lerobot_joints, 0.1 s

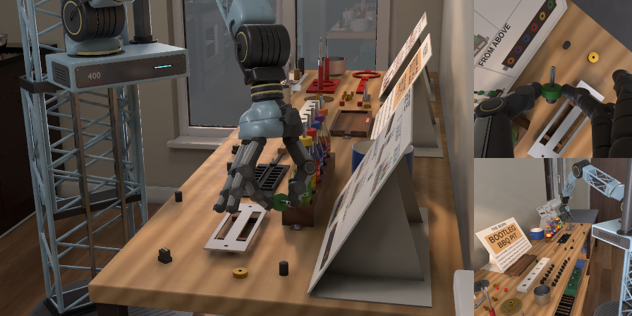R joints -11 56 -20 74 16 34 93, 968 -30 102, 32 -11 -94, -23 -97 4, 27, tips 0 -28 175, 30 100 175, 0 22 177, -30 103 173. Torso joints 603. Base. Camera 1930 -723 546, -81 51 -30, 54 84 -3
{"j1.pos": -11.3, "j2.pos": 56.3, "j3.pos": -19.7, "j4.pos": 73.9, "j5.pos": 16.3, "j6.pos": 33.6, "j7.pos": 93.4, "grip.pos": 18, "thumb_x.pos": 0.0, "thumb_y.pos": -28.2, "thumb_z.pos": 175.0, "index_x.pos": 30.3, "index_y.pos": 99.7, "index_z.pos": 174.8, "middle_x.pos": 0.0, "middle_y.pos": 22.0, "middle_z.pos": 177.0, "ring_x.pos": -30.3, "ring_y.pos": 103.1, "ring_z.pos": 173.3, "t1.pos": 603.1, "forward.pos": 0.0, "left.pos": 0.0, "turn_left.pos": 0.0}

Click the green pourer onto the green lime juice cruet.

{"j1.pos": -6.0, "j2.pos": 50.4, "j3.pos": -10.3, "j4.pos": 84.4, "j5.pos": 16.0, "j6.pos": 18.3, "j7.pos": 79.1, "grip.pos": 8, "thumb_x.pos": 0.0, "thumb_y.pos": -20.1, "thumb_z.pos": 172.8, "index_x.pos": 30.3, "index_y.pos": 99.3, "index_z.pos": 175.0, "middle_x.pos": 0.0, "middle_y.pos": 10.7, "middle_z.pos": 173.3, "ring_x.pos": -30.3, "ring_y.pos": 108.5, "ring_z.pos": 170.4, "t1.pos": 603.0, "forward.pos": 0.0, "left.pos": 0.0, "turn_left.pos": 0.0}
